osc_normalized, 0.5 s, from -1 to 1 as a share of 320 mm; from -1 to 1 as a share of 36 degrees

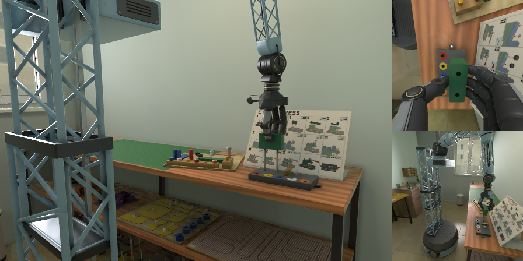R 626 -258 176, 4 0 -100, 100 6 4, 30, tips 0 -28 175, 30 26 178, 0 26 178, -30 26 178. Base. Camera -396 -732 332, 76 64 -12, 65 -76 -1

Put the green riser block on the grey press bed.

[0.001, 0.001, -0.138, 0.000, 0.000, 0.000, 0.80, 0.000, 0.000, 0.000, 0.000, 0.000, 0.000, 0.000, 0.000, 0.000, 0.000, 0.000, 0.000, 0.000, 0.000, 0.000]
